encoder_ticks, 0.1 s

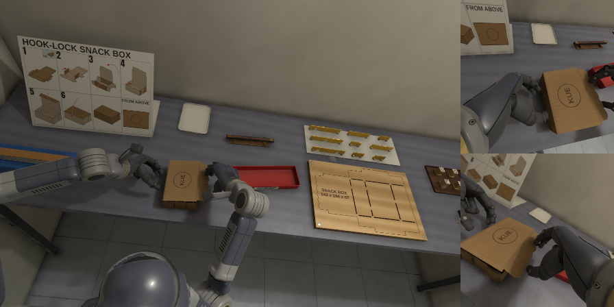R joints 90 32 -41 108 62 -90 -13, 408 -413 70, 22 27 -94, 98 -8 20, 51, tips 15 14 124, 24 79 125, 6 79 125, -9 40 66, -21 39 59. L joints -6 78 -85 74 63 -55 94, 452 -248 60, -33 -58 -75, -94 13 31, 50, tips 15 -14 125, 23 -79 126, 7 -79 125, -10 -41 66, -21 -39 60. Torso joints 474. Base. Camera -6 -263 884, 52 -24 -82, -21 -97 15
3068,2407,1586,3282,2754,1020,1896,51,15,14,124,24,79,125,6,79,125,-9,40,66,-21,39,59,1977,2935,1081,2889,2764,1420,3119,50,15,-14,125,23,-79,126,7,-79,125,-10,-41,66,-21,-39,60,474,0,0,2048

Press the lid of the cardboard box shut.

3069,2405,1585,3281,2752,1021,1895,50,15,14,124,24,79,126,6,80,125,-10,40,66,-21,40,59,1975,2921,1074,2886,2749,1431,3122,50,15,-14,125,24,-79,126,7,-79,125,-10,-41,66,-21,-39,60,474,0,0,2048
